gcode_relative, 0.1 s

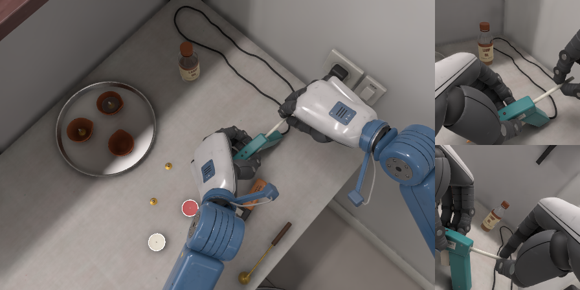R 719 -122 130, 36 23 -90, 70 58 42, 0, tips 22 55 176, 23 77 178, 9 64 89, -14 61 79, -31 59 72. L 675 -23 80, 22 -57 -79, -94 -35 0, 20, tips 23 -45 176, 30 -87 177, 6 -85 177, -18 -83 173, -39 -85 155. Camera 463 91 953, 26 -5 -96, -20 -98 0

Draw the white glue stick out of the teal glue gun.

T1 G91 G1 X2.1 Y-4.6 Z2.4
T1 M100 (index) -0.5 1.0 0.5
T2 G91 G1 X0.0 Y0.0 Z0.0 A0.0 B0.0 C0.0 S4.8
